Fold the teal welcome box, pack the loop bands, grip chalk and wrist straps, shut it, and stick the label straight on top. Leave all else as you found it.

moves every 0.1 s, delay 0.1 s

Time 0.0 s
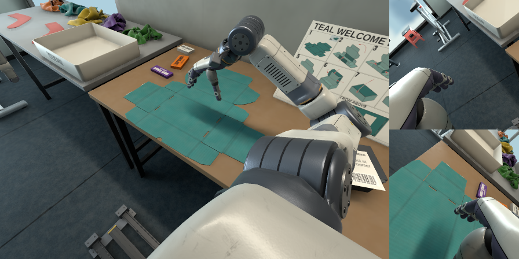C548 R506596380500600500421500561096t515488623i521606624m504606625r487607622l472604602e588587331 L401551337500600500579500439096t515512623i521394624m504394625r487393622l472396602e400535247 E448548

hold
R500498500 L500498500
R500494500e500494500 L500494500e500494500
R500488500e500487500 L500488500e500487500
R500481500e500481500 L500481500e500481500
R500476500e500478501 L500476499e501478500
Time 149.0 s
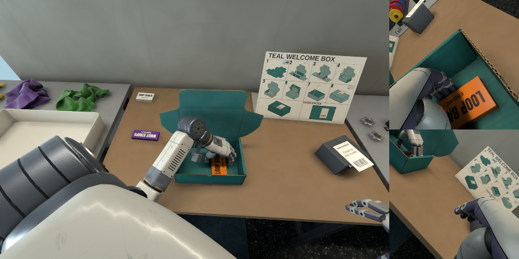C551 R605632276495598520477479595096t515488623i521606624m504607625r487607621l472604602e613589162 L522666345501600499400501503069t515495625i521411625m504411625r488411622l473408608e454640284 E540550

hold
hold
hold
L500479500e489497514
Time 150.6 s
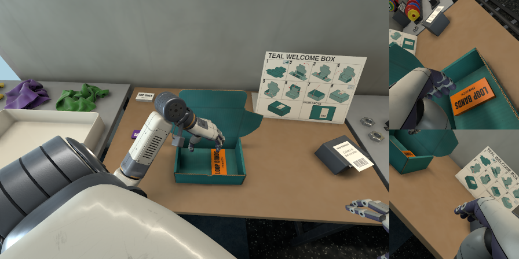C551 R605632276495598521477479595096t515488623i521606624m504607625r487607621l472604602e613589162 L504639343498600502400498491077t515499624i521407625m504408625r487407622l472407608e436635292 E540550

L423497489502484503500t500503500i500498500m500497500r500497500l500497499e461491449
L423497490502483503500i500498500e468489447
L427498492503483503500t500502500i500497500m500498500r500498500l500495498e477488449
L434499493503484503500e485489454
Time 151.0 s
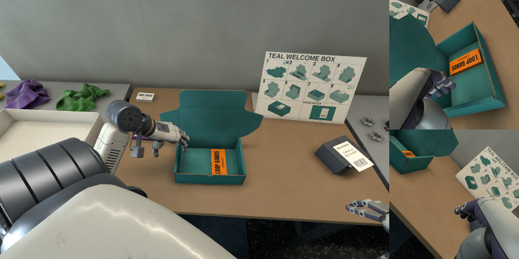C551 R605632276495598521477479595096t515488623i521606624m504607625r487607621l472604602e613589162 L473637339495600505405497469082t515502624i521405625m504404625r487404622l472405607e420632272 E540550

L442500494502484503500t500502500i500498500m500498500r500498500l500498499e490489461
L456500497502485503500e489488470
L466501501502486503500e486486478
L476501505502488503500e491491488
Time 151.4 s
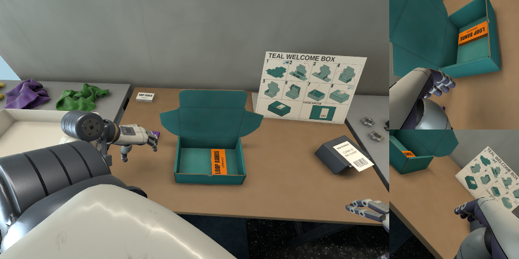C551 R605632276495598521477479595096t515488623i521606624m504607625r487607621l472604602e613589162 L450637336491599507414495449087t515504624i521402625m504402625r487402622l473403606e415627256 E540550

L481502510502488502500e498498496
L484502516502488502500e502503505
L485503522502488502500e503505512
L486503528502488502500
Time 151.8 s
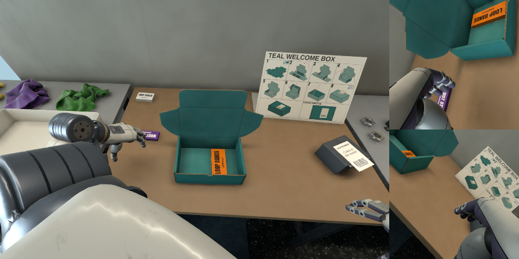C551 R605632276495598520477479595096t515488623i521606624m504607625r487607621l472604602e613589162 L442637339487599507423494437087t515504624i521402625m504402625r487402622l473403606e413626253 E540550

L487504533502488502500
L488505539502488502500
L490506544502488502500
L491506548503488502500
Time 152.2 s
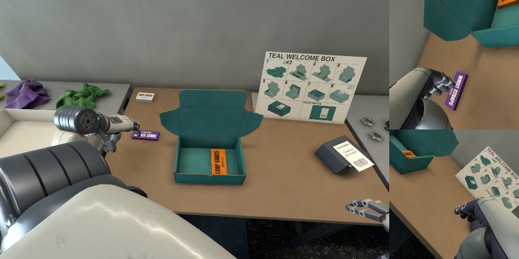C551 R605632276495598520477479595096t515488623i521606624m504607625r487607621l472604602e613589162 L436638351483598507435494425087t515504624i521402625m504402625r487402622l473403606e414628263 E540550

L492506552503488502500
L492507558503488502500
L494508561502488502500e511500549
L495509566502488502500e514498552
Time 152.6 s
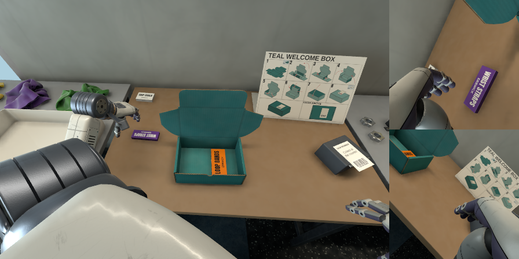C551 R605632276495598520477479595096t515488623i521606624m504607625r487607621l472604602e613589162 L432641373479598507450495413087t515504624i521402625m504402625r487402622l473403606e415629279 E540550

L497509569503488502500e516494554
L498510574503488502500e518490557
L499511577503488503500e522485559
L501512580503488502500
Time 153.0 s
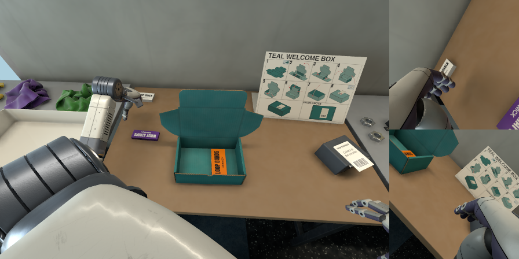C551 R605632276496598520477479595096t515488623i521606624m504607625r487607621l472604602e613589162 L430645401476597505466496406087t515504624i521402625m504402625r487402622l473403606e421626301 E540550

L502511580503488502500
L503510570503489502500
L503508558503492502500
L504508551503493501500
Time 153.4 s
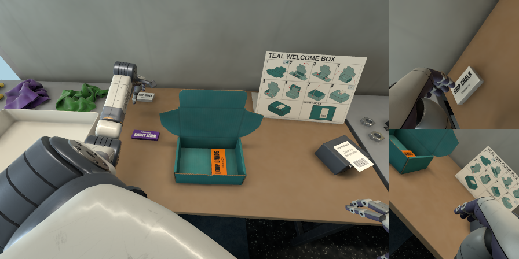C551 R605632276496598520477479595096t515488623i521606624m504607625r487607621l472604602e613589162 L430649428473596503480497402087t515504624i521402625m504402625r487402622l473403606e432616326 E540550

L503505541502495501500
L503503523
L501501507501499501500
hold
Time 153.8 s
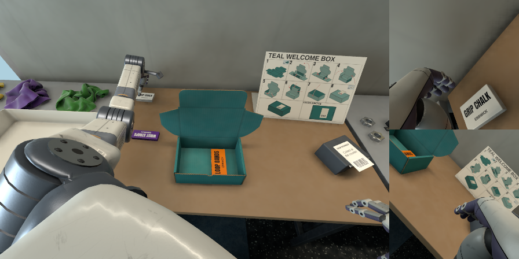C551 R605632276495598520477479595096t515488623i521606624m504607625r487607621l472604602e613589162 L430652447471596502489499401087t515504624i521402625m504402625r487402622l473403606e441603340 E540550

hold
L501514501t500499500r500502500l499500500
L501526502500501500500t500495501i500503501m500501500r500505500l500502501
L501531501t500495500i500505500m500505500r500503500
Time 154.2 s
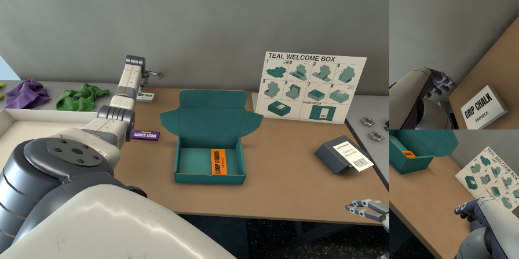C551 R605632276495598520477479595096t515488623i521606624m504607625r487607621l472604602e613589162 L430652447471596503490500401087t515504624i521402625m504402625r487402622l473403606e442604340 E540550

L500526501t500497500i500502500m500501500r500504500l500502501
L500522500t500498499i500502499m500504500
L500517500t500499500m500501500
L501510499t500493501i500504501m500503500
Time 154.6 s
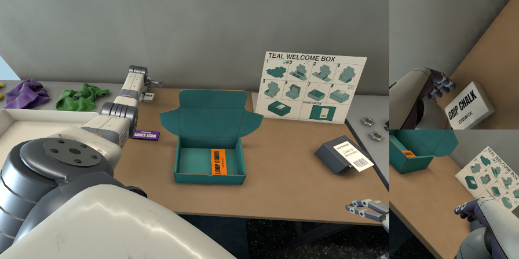C551 R605632276495598520477479595096t515488623i521606624m504607625r487607621l472604602e613589162 L430664448471596503489500401079t515499624i521406625m504405625r487407622l473406608e444602342 E540550

L501504500t500497500i500502500m500501500
Lt500493500i500504500m500502500
Lt500501500i500500499m500501500r500504500l500503501
Lt500495500i500503500m500504500
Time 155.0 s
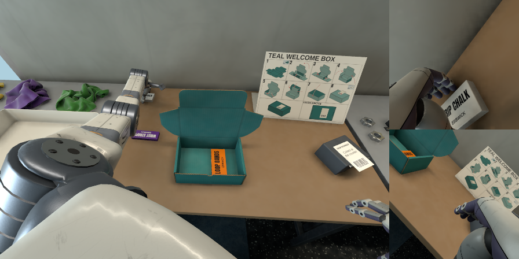C551 R605632276495598520477479595096t515488623i521606624m504607625r487607621l472604602e613589162 L431667447471596503489500401071t515495625i521409626m504407625r487408622l473407608e445601343 E540550

Lt500498500i500505500m500505500r500504500l500503501
Lm500505500r500504500l500504501
Lt500501500i500501500m500501500
Lt500495500i500502500m500501500l500502500
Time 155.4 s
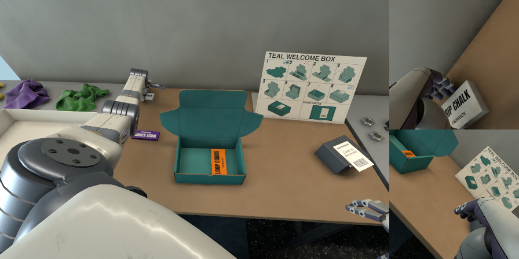C551 R605632276495598520477479595096t515488623i521606624m504607625r487607621l472604602e613589162 L431667448471596503489500401062t515491625i521415625m504413625r488413622l473411609e445601343 E540550

Lt500498500i500504500m500505500r500504500l500503500
Lt500497500
Lt500502500i500501500m500501500
Lt500496499i500502500m500500499
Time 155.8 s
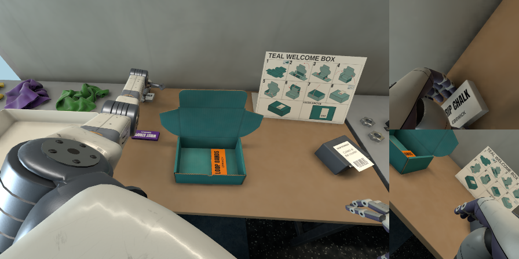C551 R605632276495598520477479595096t515488623i521606624m504607625r487607621l472604602e613589162 L431667448471596503489500401057t515489625i521418625m504416625r488416622l473415609e445601343 E540550

Lt500497500i500504500m500505500r500504500l500503500
Lt500496500m500505500l500504500
Lt500501500i500499500m500504500
Lt500494499i500501500m500498500r500503500l500503500
Lt500489499i500504500m500499500
